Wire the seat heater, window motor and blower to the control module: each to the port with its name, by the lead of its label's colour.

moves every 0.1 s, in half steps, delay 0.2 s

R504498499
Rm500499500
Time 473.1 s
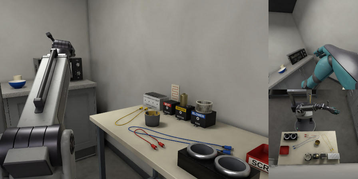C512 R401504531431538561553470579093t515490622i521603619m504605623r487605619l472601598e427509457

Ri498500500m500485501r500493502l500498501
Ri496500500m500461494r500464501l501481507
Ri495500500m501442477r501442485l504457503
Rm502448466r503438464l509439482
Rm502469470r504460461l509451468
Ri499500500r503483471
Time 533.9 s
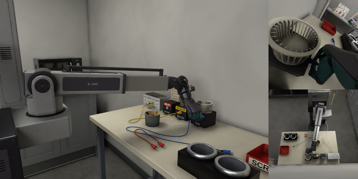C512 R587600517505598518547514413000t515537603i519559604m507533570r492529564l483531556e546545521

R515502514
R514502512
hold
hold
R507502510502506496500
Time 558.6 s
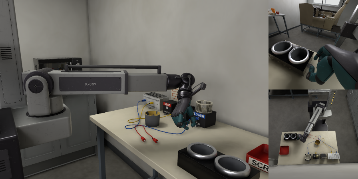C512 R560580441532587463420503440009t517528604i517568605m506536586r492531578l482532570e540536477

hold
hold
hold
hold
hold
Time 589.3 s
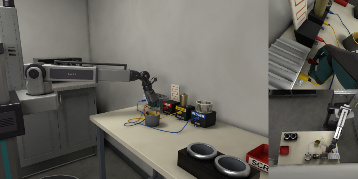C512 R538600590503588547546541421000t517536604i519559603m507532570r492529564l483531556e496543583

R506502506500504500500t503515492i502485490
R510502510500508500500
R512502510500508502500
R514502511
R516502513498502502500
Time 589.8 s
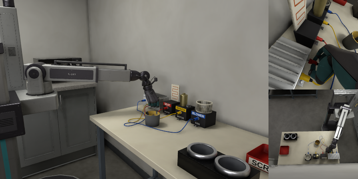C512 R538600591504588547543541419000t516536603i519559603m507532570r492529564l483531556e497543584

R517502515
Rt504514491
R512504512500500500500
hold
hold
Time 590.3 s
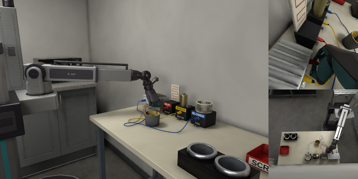C512 R539600591505588547541541418000t513538602i519559603m507532570r492529564l483531556e498543585

R506504510502510498500
R502504512504518494500
R504504512502514496500
R510502512
R514502513
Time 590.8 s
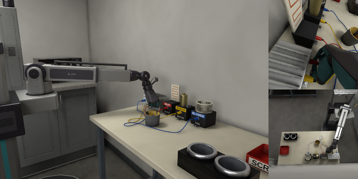C512 R539600592511587548535541416000t513538602i519560603m507532570r492529564l483531556e496543585

R515502515500500500500
hold
hold
hold
R515502515498500502500
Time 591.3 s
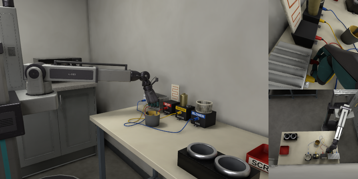C512 R540600592513587548533542415000t512539601i519560603m507532570r492529564l483531556e497544586

R517502517498502502500
hold
R512502512
hold
hold
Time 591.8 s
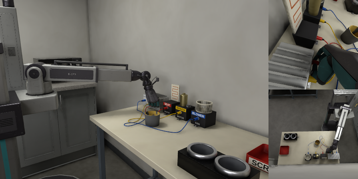C512 R541600593513587547532541415000t512539601i519560603m507532570r492529564l483531556e498544587

R514502513
hold
R510502510500496500500
R504502506500494500500
R500500504500494498500
R498500502500492498500
R496500500
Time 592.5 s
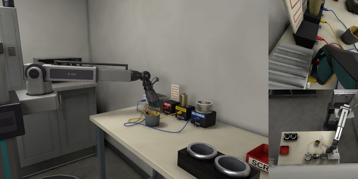C512 R541600593512587547534541415000t512539601i519560604m507532570r492529564l483531556e498544587

R494500498500494500500
hold
hold
hold
Rt502507496i502491495
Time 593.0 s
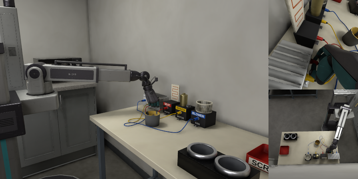C512 R540600593511587548538541417000t515538602i519560604m507532570r492529564l483531556e496543585

R500500500t500501500i500501500r500500501
Rt500499500r500500501
R500498500r500500499
Rt500499500i499500500r500500499
Rt500498500
Rt500494500i499504500m500500501r500500501
R500500500t501491500i499506500m500500503r500500503l500500502
R500498500t502497501i500502500m500502511l500499506
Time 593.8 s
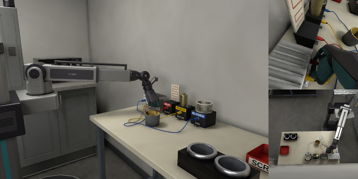C512 R540600593511587548538541417000t515535603i518563605m507532570r492529564l483531556e496543585

R492480494t502497501i500502501m499502511r499501509l500500506
R482454487t501496501i499504501m499502510l500501509
R465432477t500492502i499508501m500501503r499501505l500501505
R451418468t500490502i499510500m500501503r500502504l499501507
R441416462m500501503r500501503l500500504
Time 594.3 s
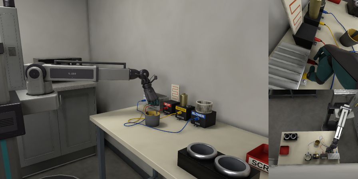C512 R537593591511587548538541417010t517527604i517569605m506534582r492530574l483531565e492536583

R436418458t500496501m500502504r500501503
R434422456l500501502
R434424456
R445436464
R459452472
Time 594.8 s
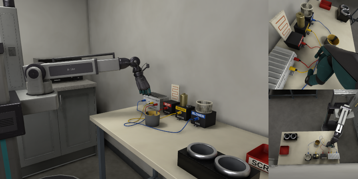C512 R520571580511587548538541417023t517519606i517578605m507536586r492531578l482532570e474518573

R477474485
hold
R502500500
hold
hold
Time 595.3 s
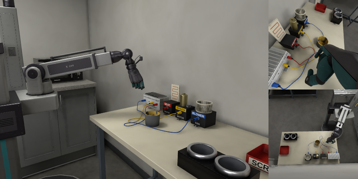C512 R512562574511587548538541417023t517519606i517578605m507536586r491531578l482532570e468512570

hold
hold
hold
hold
hold
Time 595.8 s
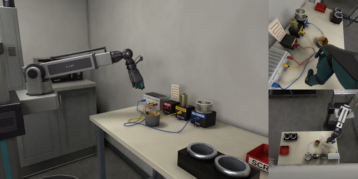C512 R512562574511587548538541417023t517519606i517578605m507536586r491531578l482532570e469512569

hold
hold
hold
hold
hold
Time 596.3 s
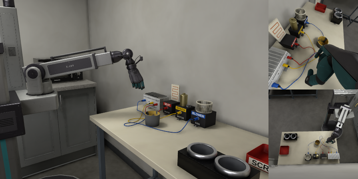C512 R512562574511587548538541417023t517519606i517578605m507536586r491531578l482532570e469512569

done
